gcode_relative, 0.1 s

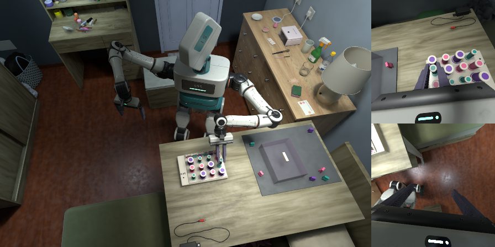R 381 -355 252, 0 0 -100, 0 -100 0, 128. L 513 217 152, 55 21 -81, 35 -94 0, 22. Base. Camera 1007 124 1375, -49 -12 -86, -22 98 -1

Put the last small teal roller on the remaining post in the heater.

T2 G91 G1 X-0.7 Y0.3 Z-6.3 A0.0 B0.0 C0.0 S12.6
